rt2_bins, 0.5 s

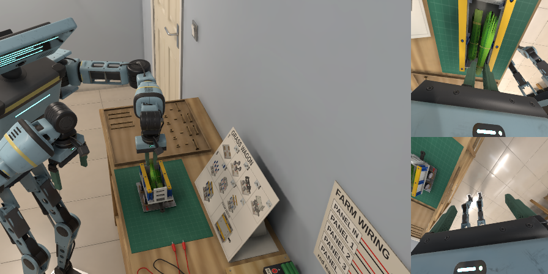R 459 -196 330, 0 0 -100, 0 -100 0, 110. L 525 158 147, -7 8 -99, -78 -62 0, 17. Base. Camera 1216 -944 1220, -32 74 -59, 91 42 5

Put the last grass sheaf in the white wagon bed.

0 128 128 128 128 128 128 0 129 126 123 129 128 124 255 128 128 128
